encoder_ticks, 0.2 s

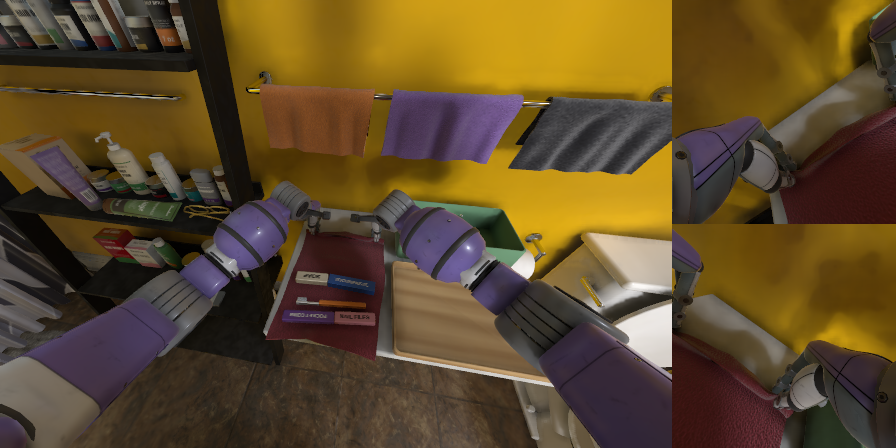R joints 81 14 -63 68 23 -65 52, 649 -35 28, 1 0 -100, 100 0 1, 0, tips 15 38 126, 25 52 126, 8 51 127, -11 43 56. L joints 68 21 -37 74 21 -64 29, 652 161 24, 1 -1 -100, -100 0 -1, 0, tips 15 -35 125, 25 -50 126, 6 -50 125, -10 -43 56. Torso joints 410. Base. Head 9 45. Camera 173 13 533, 70 11 -70, 16 -99 0
2973,2203,1332,2818,2310,1311,2636,0,15,38,126,25,52,126,8,51,127,-11,43,56,2826,2290,1622,2886,2289,1315,2381,0,15,-35,125,25,-50,126,6,-50,125,-10,-43,56,410,0,0,2048,2153,2556

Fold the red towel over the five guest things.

2969,2202,1330,2811,2306,1318,2636,0,17,62,117,21,41,121,5,39,120,-10,43,56,2827,2286,1619,2878,2284,1317,2380,0,17,-57,118,21,-40,122,5,-43,121,-10,-43,56,410,0,0,2048,2154,2556
